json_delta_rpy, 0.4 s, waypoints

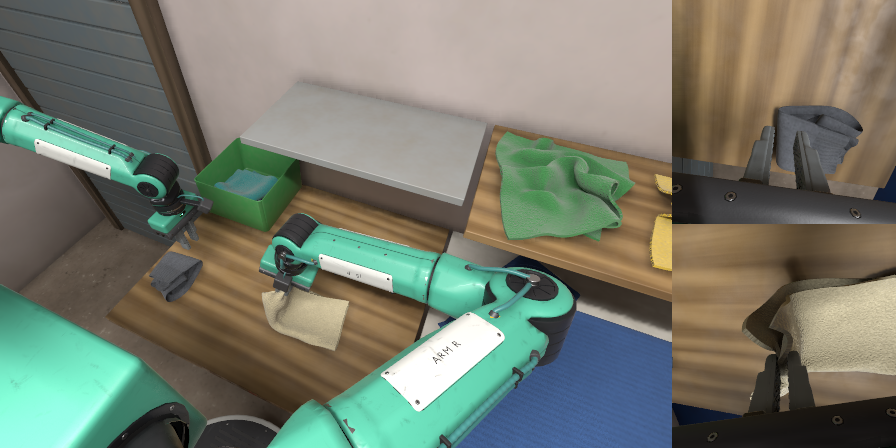R 453 -42 104, -2 26 -97, 11 -96 -26, 9. L 474 233 115, 0 -1 -100, -100 0 0, 20. Base. Camera 119 -328 808, 60 27 -75, 41 -91 -1

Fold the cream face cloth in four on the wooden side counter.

{"right": {"position": {"x": 2.8, "y": -32.9, "z": -2.5}, "rotation": {"roll": 6.5, "pitch": 0.5, "yaw": 0.4}, "grip": 0.04}, "left": {"position": {"x": -0.1, "y": -0.2, "z": 0.1}}, "base": {"forward": -0.2, "left": -0.1, "turn_left": 0.0}}
